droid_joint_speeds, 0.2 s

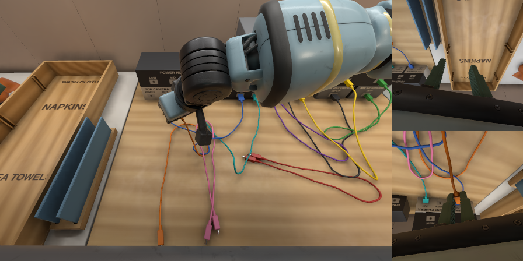R joints 136 16 -102 109 73 -65 68, 509 42 105, 42 26 -87, -53 85 0, 11. L joints 138 76 -77 114 99 -100 25, 461 389 235, 26 -7 -96, 26 97 0, 45. Torso joints 336. Base. Head 0 53. Camera 211 0 428, 60 0 -80, 0 -100 0

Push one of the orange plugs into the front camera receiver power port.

[-0.04, -0.38, 0.00, -0.55, -0.06, -0.49, 0.90, 1.00, 0.00, 0.00, 0.00, 0.00, 0.00, 0.00, 0.00, 0.59, 0.001, 0.000, 0.000, 0.00, 0.00, 0.00]
